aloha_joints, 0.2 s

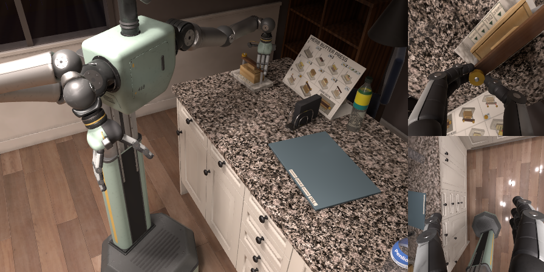R joints 39 114 -4 138 -75 27 -104, 378 -383 452, 43 8 -90, -38 -89 -26, 126, tips 0 -75 145, 23 74 147, 0 74 147, -23 74 147. L joints 2 64 90 27 -81 -92 -80, 155 857 140, 1 0 -100, -34 94 0, 23, tips 0 22 145, 23 -12 144, 0 -18 147, -23 -78 145. Torso joints 919. Base. Camera 989 -878 1187, -45 63 -63, 81 58 1
[0.040, 1.114, 1.574, 0.467, -1.406, -1.607, -1.393, 0.18, 0.000, 0.022, 0.145, 0.023, -0.012, 0.144, 0.000, -0.018, 0.147, -0.023, -0.078, 0.145, 0.687, 1.990, -0.070, 2.414, -1.310, 0.464, -1.819, 1.00, 0.000, -0.075, 0.145, 0.023, 0.074, 0.147, 0.000, 0.074, 0.147, -0.023, 0.074, 0.147, 0.919, 0.000, 0.000, 0.000]

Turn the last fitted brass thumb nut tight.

[-0.007, 1.161, 1.496, 0.400, -1.444, -1.486, -1.778, 0.07, 0.000, 0.011, 0.142, 0.023, -0.012, 0.145, 0.000, -0.012, 0.145, -0.023, -0.078, 0.145, 0.686, 1.989, -0.072, 2.412, -1.310, 0.462, -1.822, 1.00, 0.000, -0.075, 0.145, 0.023, 0.074, 0.147, 0.000, 0.074, 0.147, -0.023, 0.074, 0.147, 0.919, 0.000, 0.000, 0.000]
